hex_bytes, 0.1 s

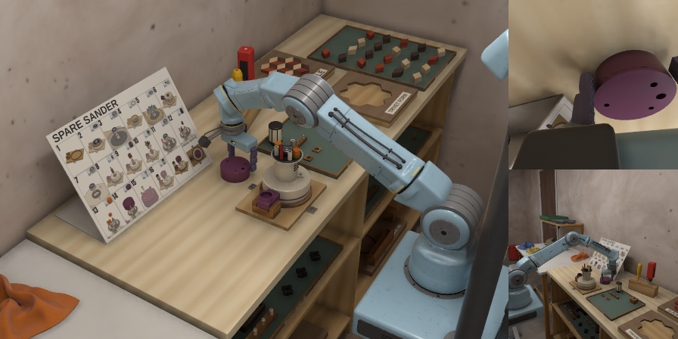R -70 1099 1550, 0 100 0, 73 0 -68, 72. Base. Camera 1948, -1 60 80, 100 1 0

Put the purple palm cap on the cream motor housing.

72E7F4803800800800001800800800
